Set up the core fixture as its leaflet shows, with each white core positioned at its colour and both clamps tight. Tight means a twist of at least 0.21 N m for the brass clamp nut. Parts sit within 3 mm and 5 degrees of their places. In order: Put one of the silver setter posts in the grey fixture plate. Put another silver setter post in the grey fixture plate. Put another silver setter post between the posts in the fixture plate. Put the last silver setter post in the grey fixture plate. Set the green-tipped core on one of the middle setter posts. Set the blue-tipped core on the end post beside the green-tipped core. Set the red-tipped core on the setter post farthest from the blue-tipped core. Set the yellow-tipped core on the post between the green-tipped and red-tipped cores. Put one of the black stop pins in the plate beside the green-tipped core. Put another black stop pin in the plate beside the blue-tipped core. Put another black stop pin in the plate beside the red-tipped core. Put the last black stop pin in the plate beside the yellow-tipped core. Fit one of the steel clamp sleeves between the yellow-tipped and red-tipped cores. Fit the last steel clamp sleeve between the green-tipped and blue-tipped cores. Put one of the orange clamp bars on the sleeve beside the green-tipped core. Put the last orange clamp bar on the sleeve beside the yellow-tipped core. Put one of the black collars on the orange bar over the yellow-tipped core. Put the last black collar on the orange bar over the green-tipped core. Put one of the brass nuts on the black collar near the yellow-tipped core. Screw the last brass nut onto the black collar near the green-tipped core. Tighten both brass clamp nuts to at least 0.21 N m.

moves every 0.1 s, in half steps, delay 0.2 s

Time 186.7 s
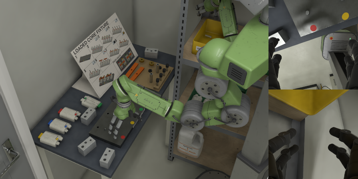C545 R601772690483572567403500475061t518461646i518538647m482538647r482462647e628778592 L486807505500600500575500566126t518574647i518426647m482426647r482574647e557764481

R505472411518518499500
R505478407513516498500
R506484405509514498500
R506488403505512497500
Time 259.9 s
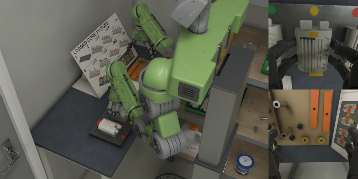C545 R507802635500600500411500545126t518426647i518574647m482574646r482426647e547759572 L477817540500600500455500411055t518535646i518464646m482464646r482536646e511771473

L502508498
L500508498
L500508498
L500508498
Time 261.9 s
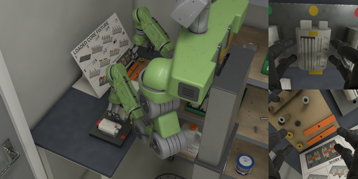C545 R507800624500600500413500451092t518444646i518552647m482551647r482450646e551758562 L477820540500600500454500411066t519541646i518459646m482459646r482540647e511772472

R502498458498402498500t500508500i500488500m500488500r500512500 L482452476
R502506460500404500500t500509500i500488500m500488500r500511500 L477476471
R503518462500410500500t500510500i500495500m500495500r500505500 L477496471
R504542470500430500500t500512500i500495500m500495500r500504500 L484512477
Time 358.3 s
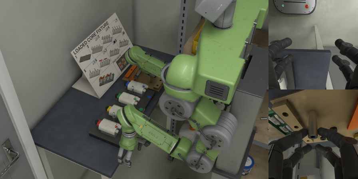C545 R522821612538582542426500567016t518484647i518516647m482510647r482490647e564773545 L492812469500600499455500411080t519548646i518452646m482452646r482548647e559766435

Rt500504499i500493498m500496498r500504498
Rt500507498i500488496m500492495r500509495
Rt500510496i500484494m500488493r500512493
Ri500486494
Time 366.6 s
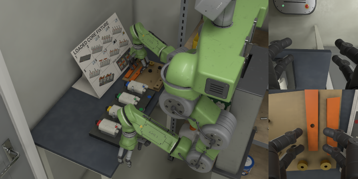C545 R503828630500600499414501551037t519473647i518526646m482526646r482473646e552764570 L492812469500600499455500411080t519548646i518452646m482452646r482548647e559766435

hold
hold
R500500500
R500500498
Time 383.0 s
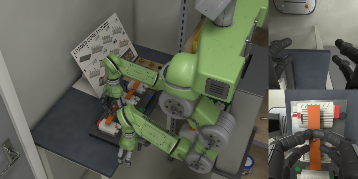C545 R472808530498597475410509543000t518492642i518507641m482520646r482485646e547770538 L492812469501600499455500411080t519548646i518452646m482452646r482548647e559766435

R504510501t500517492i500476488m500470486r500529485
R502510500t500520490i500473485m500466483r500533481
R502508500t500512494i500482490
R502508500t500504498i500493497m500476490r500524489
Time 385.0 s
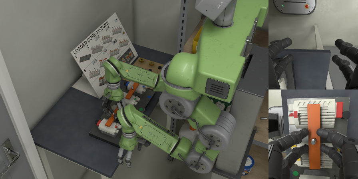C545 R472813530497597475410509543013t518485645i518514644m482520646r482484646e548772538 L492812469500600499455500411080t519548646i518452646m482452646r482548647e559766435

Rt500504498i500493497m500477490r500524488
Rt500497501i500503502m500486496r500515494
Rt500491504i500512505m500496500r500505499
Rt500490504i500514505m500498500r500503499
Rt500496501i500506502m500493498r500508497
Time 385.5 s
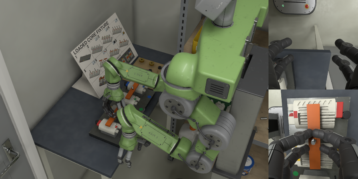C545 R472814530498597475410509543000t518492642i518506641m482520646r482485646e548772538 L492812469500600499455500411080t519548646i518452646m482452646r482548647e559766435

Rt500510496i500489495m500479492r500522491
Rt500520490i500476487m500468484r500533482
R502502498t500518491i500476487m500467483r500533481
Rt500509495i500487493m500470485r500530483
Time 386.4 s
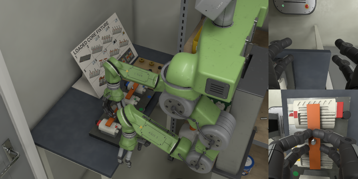C545 R472814529497597475410509543000t518491642i518507642m482520646r482485646e548772538 L492812469500600499455500411080t519548646i518452646m482452646r482548647e559766435

Rt500516492i500481491m500472487r500528485
Rt500520490i500475487m500467483r500534481
R502500500t500513494i500482490r500533482
Rt500507497i500490495m500473488r500527486
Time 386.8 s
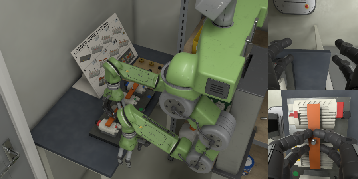C545 R472814529498597475410509543000t518494641i518505640m482519645r482486645e548772538 L492812469500600499455500411080t519548646i518452646m482452646r482548647e559766435

Rt500500501i500499500m500482494r500518492
Rt500493503i500509504m500492498r500509497
Rt500490503i500514505m500498500r500503499
Rt500492503i500512504
R502500500t500494502i500509503m500498500r500502500
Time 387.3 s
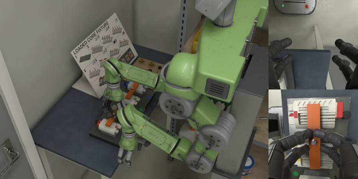C545 R472814529498597475410509543002t518491643i518509642m482520646r482485646e548772538 L492812469500600499455500411080t519548646i518452646m482452646r482548647e559766435

R502500500t500493502i500510503m500501500r500497500
Rt500490501i500512503m500504500r500491500
R502500500t500490500i500512502m500505500r500490500
Rt500494500i500508501
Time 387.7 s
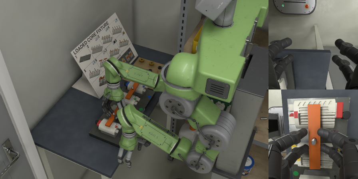C545 R472813529497597475410509543017t518482646i518515644m482521646r482483646e548772538 L492812469500600499455500411080t519548646i518452646m482452646r482548647e559766435

hold
R502492500i500501500
R502482500
R502476498
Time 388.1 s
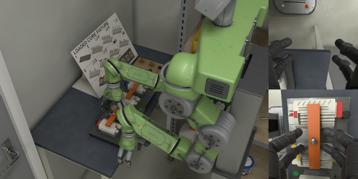C545 R472814530498597475410509543038t518473646i518527646m482526646r482474646e548772538 L492812469501600499455500411080t519548646i518452646m482452646r482548647e559766435

R502474498
R502480500
hold
hold
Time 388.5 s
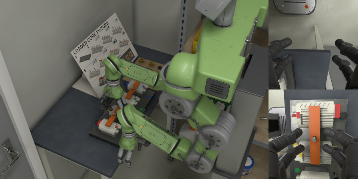C545 R472809529497597475410509543038t518473646i518527646m482526646r482474646e547771538 L492812469500600499455500411080t519548646i518452646m482452646r482548647e559766435

hold
Rt500497501i500503501m500503501r500497501
Rt500485504i500515504m500516504r500485504
Rt500472504i500532504m500532504r500468504
Rt500461500i500539500m500539500r500461500
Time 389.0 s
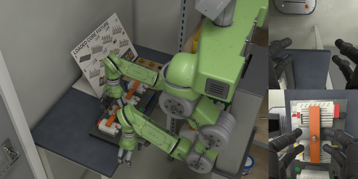C545 R472808530498597475410509543042t518471647i518529647m482528647r482472647e547770538 L492812469500600499455500411080t519548646i518452646m482452646r482548647e559766435

Rt500470497i500532496m500533496r500467496
hold
Rt500491497
Ri500503499
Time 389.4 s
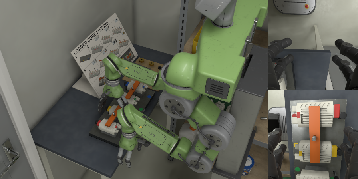C545 R472808530498597475410509543122t519431648i518569648m482569648r482431648e547770538 L492812469500600499455500411080t519548646i518452646m482452646r482548647e559766435

Rt500497499
Rt500502500i500499500m500499500
R504498509500494500500t500511500i500493500m500494500r500506500
R507500526502482500500t500513500i500488500m500488500r500511500
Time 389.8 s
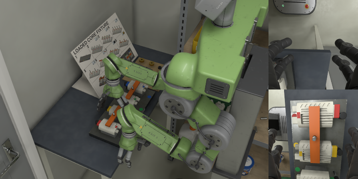C545 R472808530498597475410509543126t519425646i518574647m482574647r482426647e547770538 L492812469500600499455500411080t519548646i518452646m482452646r482548647e559766435

R512500553506464499500t500511500i500489500m500489500r500511500
R518498579510446500500t500508500i500489500m500489500r500511500
R522498598512432500500t500506500i500489500m500489500r500511500
R526500609514424503500t500505500i500489500m500489500r500511500
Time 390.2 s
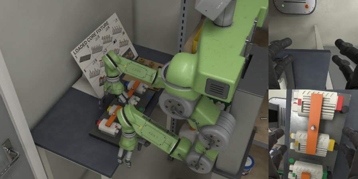C545 R474808537502597477404508526107t519439647i518561647m482562647r482438647e546769540 L492812469500600499455500411080t519548646i518452646m482452646r482548647e559766435

R527498613513420505500t500505500i500489500m500489500r500511500
R529498615513418505500t500506500i500489496m500489497r500511498
R529498615513418507500t500508500i500489492m500489493r500511494
R529500615513420509500t500508500i500488486m500488487r500512488
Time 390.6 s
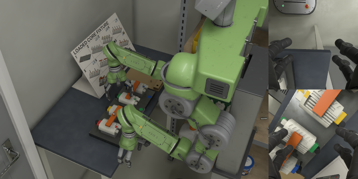C545 R479808561509599489404506472086t519446647i518548647m482549647r482451647e545762545 L492812469500600499455500411080t519548646i518452646m482452646r482548647e559766435

R529500617512418512500t500509497i500488488m500488487r500512486
R529500617508418512500t500509494i500489492m500489491r500511490
R531502616508420514500t500509490i500491497m500491496r500510495
R538508613505418515500t500511487i500498498m500498498r500503498
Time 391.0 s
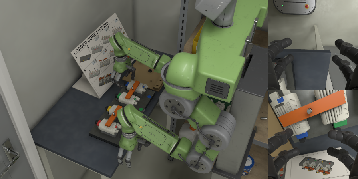C545 R484809585505600501436503423059t519457645i518532633m482532633r482467634e548760550 L492812469501600500455500411080t519548646i518452646m482452646r482548647e559766435

R552522603503420515500t500510490i500497499m500496499r500504499
R566536592502424513500t500508495
R578548582502428513500t500506498
R583554577500430512500t500496504i500496499m500497499r500504499
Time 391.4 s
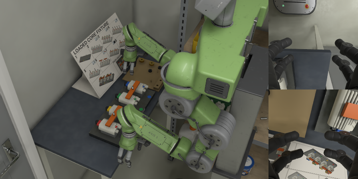C545 R493812608494600502488501401040t519470631i518526630m482526630r482474631e553760557 L492812469500600499455500411080t519548646i518452646m482452646r482548647e559766435

R580558570498434512500t500501501i500488496m500489496r500512496
R573558567496438509500t500503499i500500501m500500501r500499500
R558552550497452507500i500503501m500503501r500497501
R535542529499472504500r500494502
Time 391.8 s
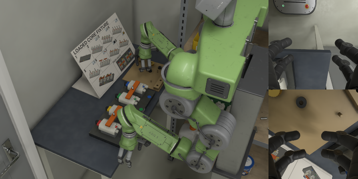C545 R507822622487599496532500405035t519470633i518521629m482522629r482479629e560762563 L492812469500600500455500411080t519548646i518452646m482452646r482548647e559766435

R516528511502488502500
hold
hold
R501498496
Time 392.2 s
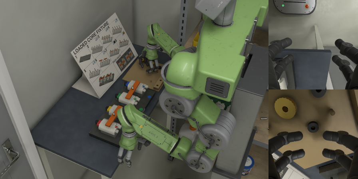C545 R515832630485598490554500416032t519476631i518524630m482524630r482476630e562762569 L492812469500600499455500411080t519548646i518452646m482452646r482548647e559766435

hold
hold
hold
R500498498
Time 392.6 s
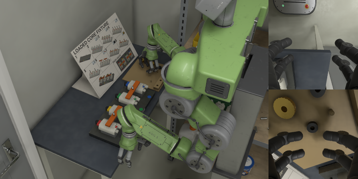C545 R515832630485598491554500416032t519476631i518524630m482525630r482476630e562762568 L492812469500600499455500411080t519548646i518452646m482452646r482548647e559766435

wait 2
R500500498t500502500
R502510498t500507500i500495500m500495500r500505500
R504520499
R504524499t500504500r500505500
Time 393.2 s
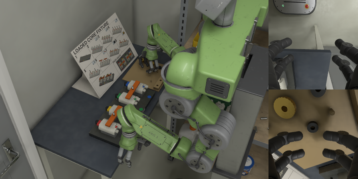C545 R515832630485598491554500416032t519476631i518524630m482525630r482476630e562762568 L492812469500600499455500411080t519548646i518452646m482452646r482548647e559766435

R502520500t500502500i500495500m500495500r500505500
R500514500i500495500m500495500r500505500
R500508500t500502500m500495500r500505500
R503504496t500497500i500501500m500495500r500505500
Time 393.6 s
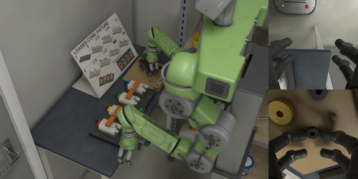C545 R516836630485598490554500416021t519482631i518519630m482520630r482481630e562763569 L492812469500600499455500411080t519548646i518452646m482452646r482548647e559766435

Rm500495500r500505500
Rm500495500r500505500
Rm500495500r500505500
Rm500495500r500505500
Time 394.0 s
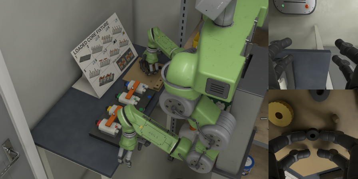C545 R516837630485598491554500416020t519481630i518518630m482513630r482487630e562764569 L492812469500600499455500411080t519548646i518452646m482452646r482548647e559766435

Rm500495500r500505500
Rm500495500r500504500
Rt500504500i500497500m500498499r500502499
Rt500506499i500494498m500495496r500505496
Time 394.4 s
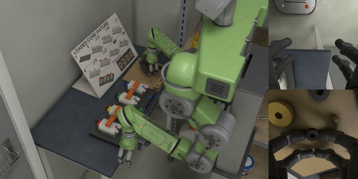C545 R516837630485598491554500416021t519481630i518518630m482508631r482493631e562764569 L492812469500600499455500411080t519548646i518452646m482452646r482548647e559766435

R500500498t500507499i500493498m500494496r500506496
R500490498i500493498
R501474496t500504499i500494498m500495498
R494458491500504500500t500502499i500495499m500497499r500503499
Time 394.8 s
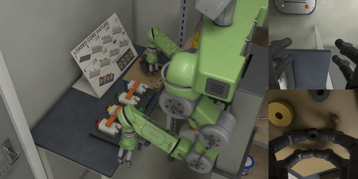C545 R516837630485598491554500416018t519484630i518517630m482506630r482494630e561764569 L492812469500600499455500411080t519548646i518452646m482452646r482548647e559766435

R481446480500512500500i500496499m500498499
R460436462500526500500
R439428448500536500500t500503498i500495497m500497498r500504498
R428426438498542500500m500496498
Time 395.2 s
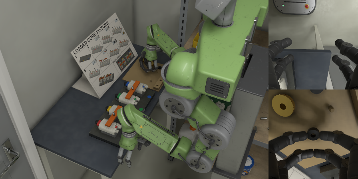C545 R514830628485598491551500414017t519484631i518517631m482506630r482494630e562763567 L492812469500600499455500411080t519548646i518452646m482452646r482548647e559766435

R425426433498546500500t500504498i500494497m500495497r500505497
R426430429498550500500i500494497
R427436421498552500500t500505498m500494497r500506497
R440452407498556500500i500493497
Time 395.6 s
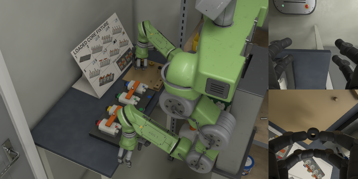C545 R502817618483598496527501404017t519484631i518517630m482506630r482494630e559762560 L492812469500600499455500411080t519548646i518452646m482452646r482548647e559766435

R453470393498560500500r500506497
R465486383500560502500
R470496380500562502500
R472500381498562500500
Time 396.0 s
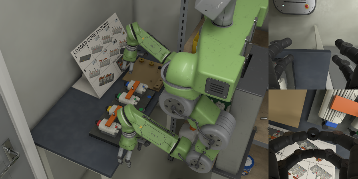C545 R488805601483599502488500401017t519484631i518517630m482506630r482494630e557762552 L492812469500600499455500411080t519548646i518452646m482452646r482548647e559766435

R472500381498562500500
R471500383498562502500
R471500383498562502500
R472500381498562500500
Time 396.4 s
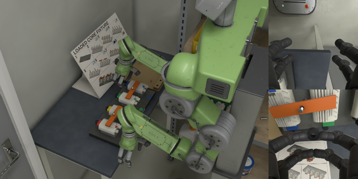C545 R480804573486598511441501419017t519484631i518517630m482506630r482494630e558766542 L492812469500600499455500411080t519548646i518452646m482452646r482548647e559766435

R473500385498560500500
R475502394498556502500
R479504408498548502500
R487510439498532500500
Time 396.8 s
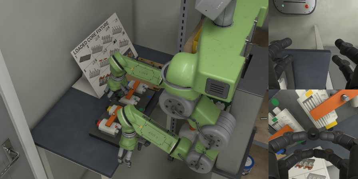C545 R474804548492598516412501453017t519484631i518517630m482506630r482494630e552766536 L492812469500600499455500411080t519548646i518452646m482452646r482548647e559766435

R494516466498518500500
R498512487i500494498m500495497r500505497
Rt500503498i500496499m500497498r500503498e500498500
R504500503i500497499m500498499r500503499
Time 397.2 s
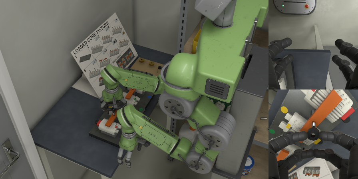C545 R471807534497598517403501477017t519484631i518517630m482506630r482494630e547766531 L492812469500600499455500411080t519548646i518452646m482452646r482548647e559766435

hold
hold
R504502501
R506506501
